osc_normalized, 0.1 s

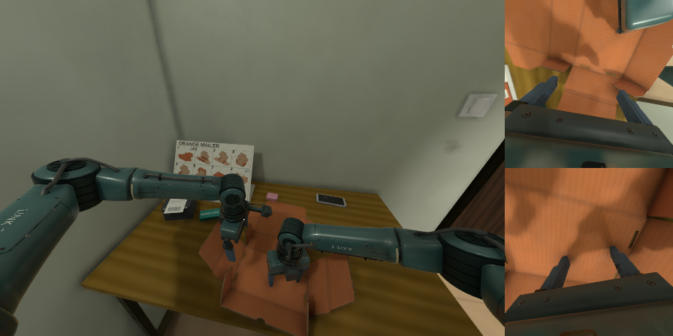R 419 -29 15, 0 0 -100, 32 -95 0, 75. L 454 122 124, 12 -1 -99, -99 9 -12, 110. Base. Head 11 29. Camera 117 17 572, 86 16 -49, 18 -98 0

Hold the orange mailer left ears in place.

[0.000, 0.000, 0.000, 0.000, 0.000, 0.000, -0.37, 0.110, -0.010, 0.010, 0.010, 0.099, -0.014, -1.00, 0.000, 0.000, 0.000, 0.000, 0.000]
